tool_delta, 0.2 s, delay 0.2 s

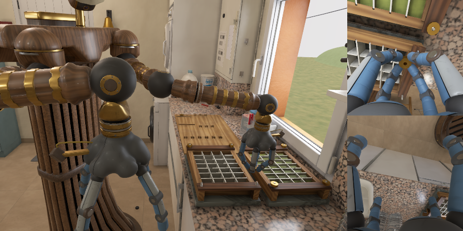R -105 373 411, 0 100 0, 45 0 89, 195, tips 0 -110 179, 109 0 179, 0 109 179, -109 0 179. L 366 540 846, -1 100 1, 89 1 -46, 22, tips 0 21 178, 21 0 178, 0 -21 179, -21 0 178. Base. Camera 697, 1 35 94, 100 -4 0

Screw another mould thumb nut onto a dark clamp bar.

R500500501r500500500 L465521510499499500485t500492496i488500493m500514493r513500493 B500500500
